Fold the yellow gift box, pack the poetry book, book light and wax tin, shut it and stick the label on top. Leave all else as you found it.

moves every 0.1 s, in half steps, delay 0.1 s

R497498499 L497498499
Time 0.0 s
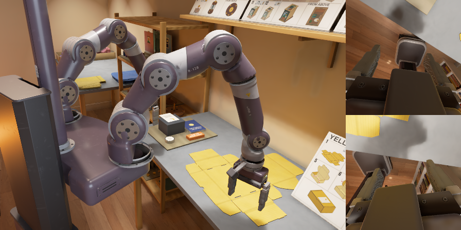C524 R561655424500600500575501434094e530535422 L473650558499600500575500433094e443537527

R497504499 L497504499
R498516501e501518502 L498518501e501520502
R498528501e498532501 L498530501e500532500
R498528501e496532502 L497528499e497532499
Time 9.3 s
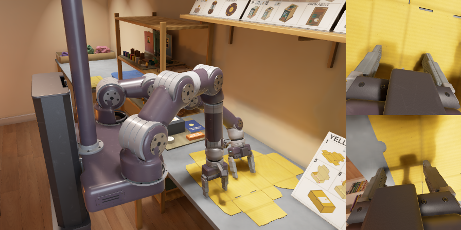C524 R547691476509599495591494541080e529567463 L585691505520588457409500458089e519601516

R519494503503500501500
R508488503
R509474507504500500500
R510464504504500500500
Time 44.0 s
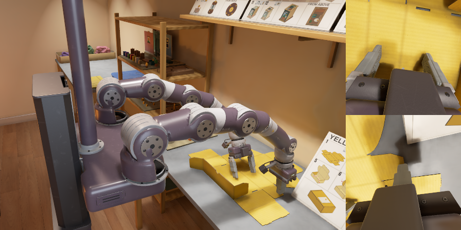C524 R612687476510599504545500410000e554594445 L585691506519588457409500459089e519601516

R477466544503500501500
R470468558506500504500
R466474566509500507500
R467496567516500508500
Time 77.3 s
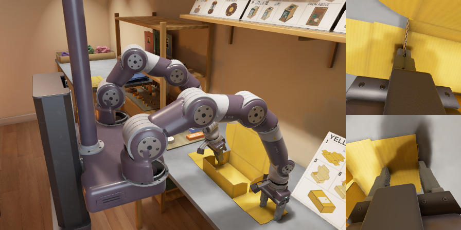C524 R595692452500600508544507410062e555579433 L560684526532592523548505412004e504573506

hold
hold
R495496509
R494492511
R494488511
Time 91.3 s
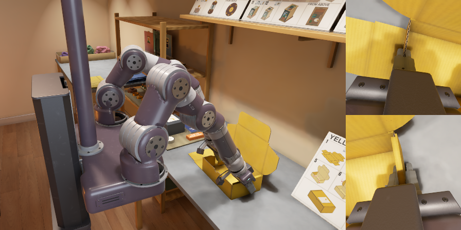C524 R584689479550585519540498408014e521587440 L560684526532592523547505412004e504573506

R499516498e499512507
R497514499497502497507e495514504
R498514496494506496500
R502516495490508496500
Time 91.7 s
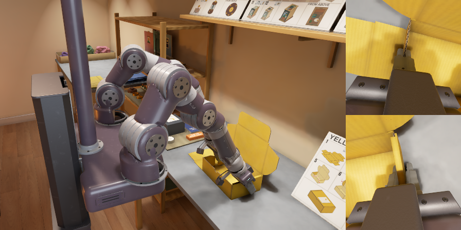C524 R584689479550584518540496408015e522586441 L560684526533592523547505412003e504573506

R503516492484512492500
R503514492478516489507e502514536
R503514492483514490507e502514532
R502514495491510493507e499516518
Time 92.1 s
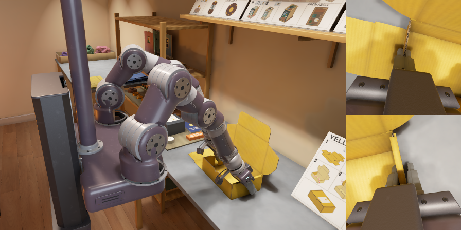C524 R584689478553584509535487407021e523586444 L560684526533592523547505412003e504573506

R501514497493508494507e496518512
R501514497494506496507e497518508
Re497518508
R501514497496504495507
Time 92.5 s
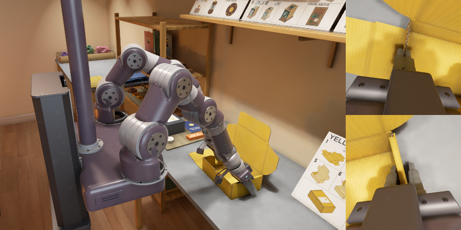C524 R584689477554584505533485407024e523586446 L560684526533592523547505412003e504573506

hold
hold
R498514501504498500490 L494508500502502506516
R498512505512492504500 L494502500
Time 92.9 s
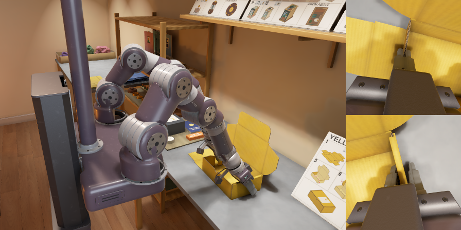C524 R584689477555584505533484407024e523586446 L560684526533592523547505412003e504573506

R496512506514490503490 L496500500
R498512505511496500490 L497498499
R497512503506498498491 L501490502497502510500
R498512501500500496492 L502480506493502514500
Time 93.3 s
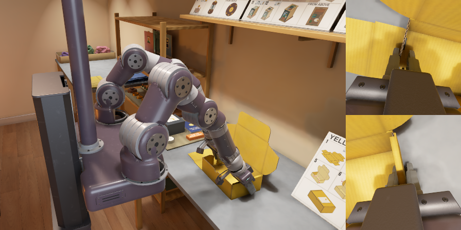C524 R584689479550585517538495408016e523585442 L559684526531592523546507412019e504572506

R498512501498502494492 L502476506489502515500
R498512501498502494493 L502474506488504513500
L499476507486504519500
L499474507484502524500
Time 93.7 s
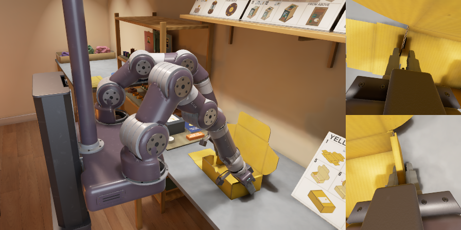C524 R584689479550585518540496408015e522585441 L560679527521596516544505410019e513563511

L496460506481502523500
L489448515480502519540
L468464543484502513540
L448492573488500507530
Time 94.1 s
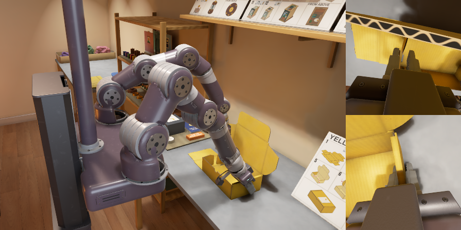C524 R584689479550585519540497408014e522586441 L559671529505600503542501409030e514559516

L438534590487500501500
L438566590490500497500
L457566569497500497500
L479552543500500496500
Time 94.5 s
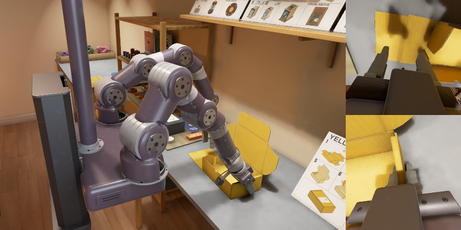C524 R584689479550585519540497408014e522586441 L547677547503600493542492409060e509563531

L489544531505500496500
L490542528505500496500
L494534518
L499528507
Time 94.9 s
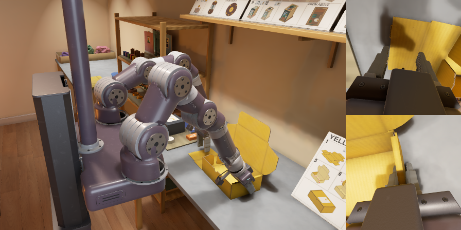C524 R584689479550585519540497408014e522586441 L543687555506600494541492409060e508571538

L500524500
L502522499
L502512499
L499508498
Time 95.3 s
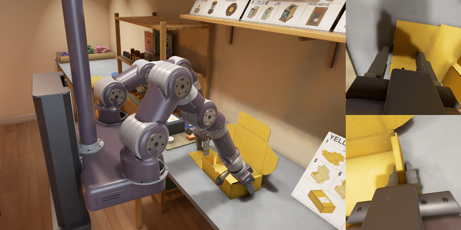C524 R584689479550585519540497408014e522586441 L543693556506600494541492409060e508576539

hold
hold
L501502497
L501500493
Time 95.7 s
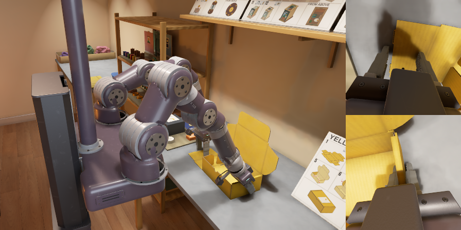C524 R584689479550585519540497408014e522586441 L543693556506600495541493409060e508576539

R500512500e499512507 L504498488e499500498
R499512503e500510511 L508498482
L508498484
L507500486
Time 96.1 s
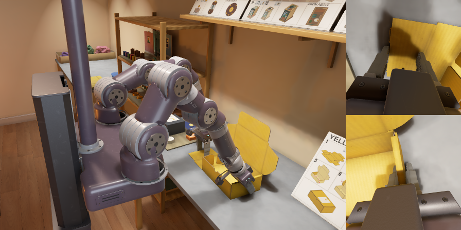C524 R584689479550585518539497408014e523585442 L544692554506600495541493409062e509576537

hold
hold
L505498487497500499506
hold
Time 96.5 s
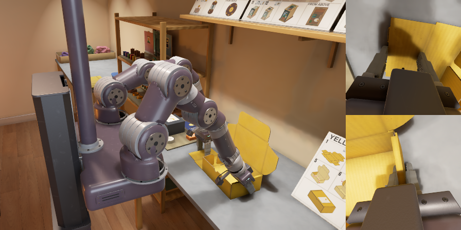C524 R584689479550585519539497408014e523585441 L544693553506600496541494409064e509576537

hold
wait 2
L506498489
L508494488495502498500
L508488488
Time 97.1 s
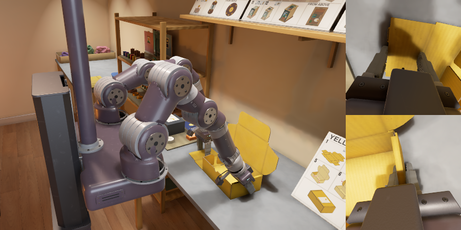C524 R584689479550585518539497408014e523585441 L544692553506600496541494409064e509576536

L505484487497500499500
L507478484
L508472482
L510468477
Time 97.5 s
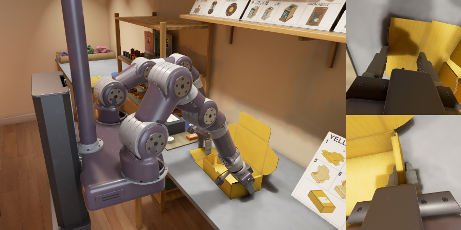C524 R584689479550585519539497408014e523585441 L545688553506600497540495408064e509573536

L514466471
L515468463
L516474461
L512490471
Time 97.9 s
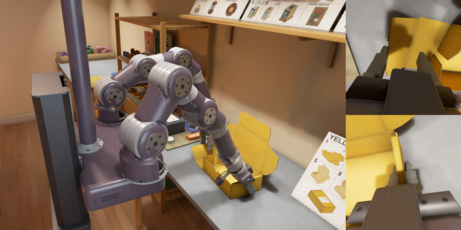C524 R584689479550585519539497408014e523585441 L547679548506600497540495408063e509565532

L507502484
hold
hold
hold
L492508516500500500500
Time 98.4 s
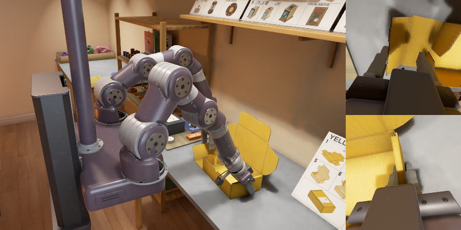C524 R584689479550585519539497408014e523585442 L548678546506600497540495409062e509563530

L480506541503500501500
R499510503 L474500554506498504500
R500510500 L472498559508498503460
L470506564507500501460
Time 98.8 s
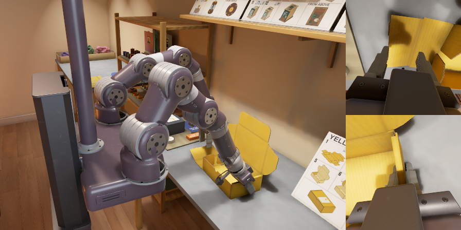C524 R584689479550585519539497408014e523585442 L544678553504600499540497409060e507564534

L470514564503500501460
L481512542500500500478
hold
hold
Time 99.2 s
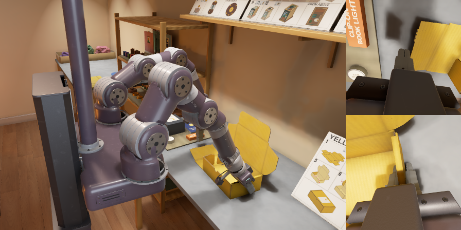C524 R584689479550585519539497408014e523585441 L539681566503600501540499408000e504567541

L501502497
L499520498
L499540498
L501548497
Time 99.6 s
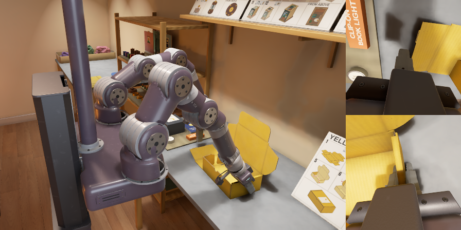C524 R584689479550585519539497408014e523585442 L539683566504600501540500409000e504568541

L504542494
R501510497 L515518483494500492500
L525490472488502486500
L527462465485502485500
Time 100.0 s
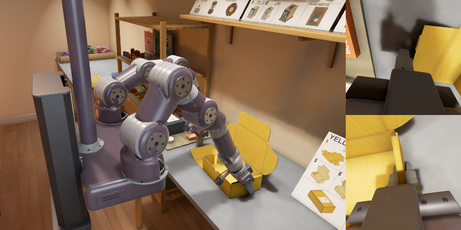C524 R583689480550585519539497408014e523585442 L541691564506600499540497409000e506576542

L524444458483502485500
L524440447481502486500
L523444445477502486500
L522454452467504483500
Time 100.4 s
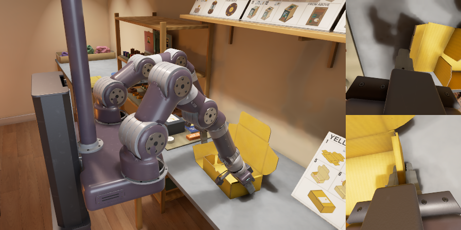C524 R584689479550585518539497408014e523585442 L546680556516598487538482409000e504567540

L517466458460506482522
L518482465458506481500
L520496464458504481536
L521508461465504484500
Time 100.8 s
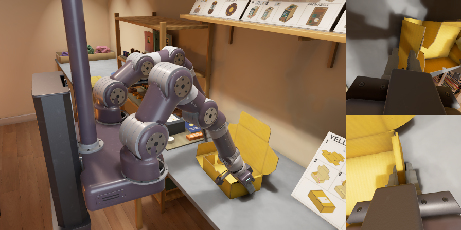C524 R584689479550585518539497408014e523585442 L550673547527588462531455417022e501567543

L521514457478502488514
L521510450490500491500
L519506447498500494500
L520502449
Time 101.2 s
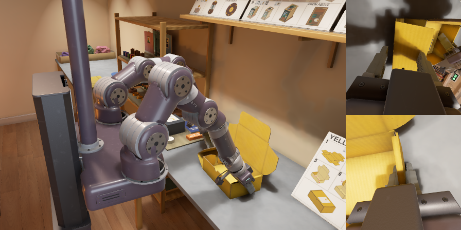C524 R584689479550585518539497408014e523585441 L554676538533578446525438426064e503575544

L519500451
L520496455503500501500
L519494462510498504496
L513500469526496511500
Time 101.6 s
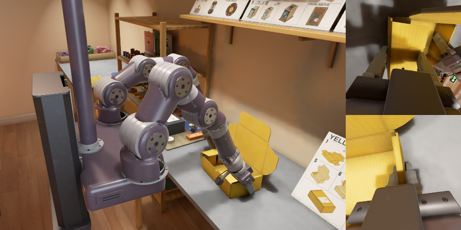C524 R584689479550585518539497408014e523585442 L559676527534578447525438425064e507573537

L511504478541494520500
L505508487550492521500
L502510495553492519496
L501510497547494524500
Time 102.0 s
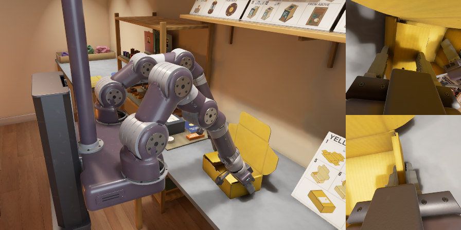C524 R584689479550585518539497408014e523585442 L561677522526593472534464413060e511565524

L504512500538496525504
L505516513532496511500
L505520524528496489500
L502514516517498482500
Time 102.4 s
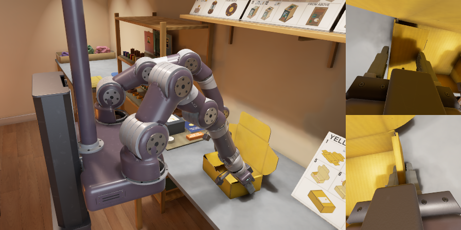C524 R584689479550585518539497408014e523585442 L562679523513599502540496408060e516564514

hold
hold
L499502503
hold
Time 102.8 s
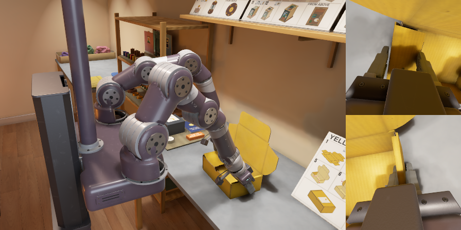C524 R584689479550585518539497408014e523585442 L562681525521597508540499408060e516564512

hold
L502510514506502493500
L505520524511504485487
L504524524511502485500
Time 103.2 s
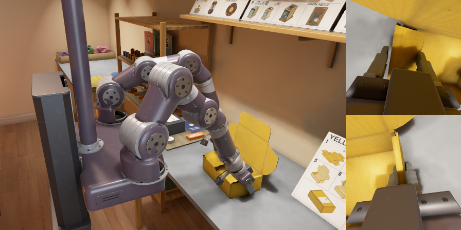C524 R584689479550585518539497408014e523585442 L562682525523597510539500408062e516565513

L499522520510500487476
L496516512508498484500
L496516510510498481490
L497520510511500480500
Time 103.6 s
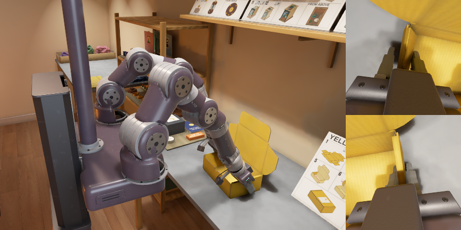C524 R584689480550585518539497408014e523585442 L563686529535592515539500408038e507574511

L497518508510500483500
L498512505506500489500
L497506503503500497471
hold
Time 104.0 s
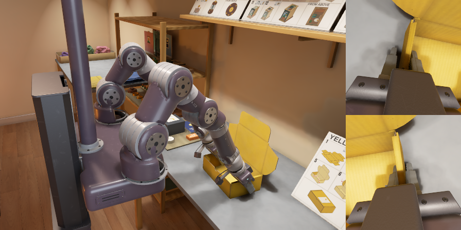C524 R583689480550585518539497408014e523585442 L563689529547586520539500408029e493585508

hold
hold
hold
hold
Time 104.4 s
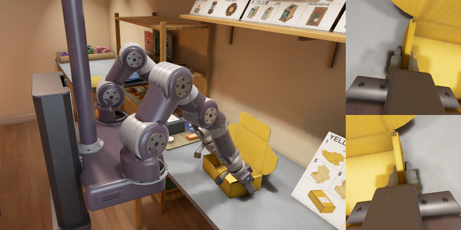C524 R583689480550585518539497408014e523585442 L563689529546586520539500408013e493585508

hold
hold
hold
hold
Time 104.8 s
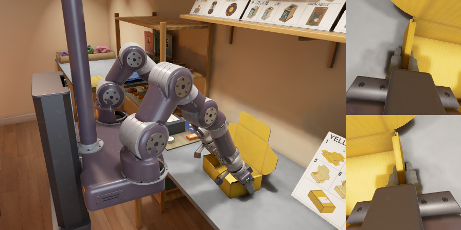C524 R583689480550585518539497408014e523585442 L562689529546587520538500408013e493585508

hold
hold
L501510502509496501507
L502516499514492503500
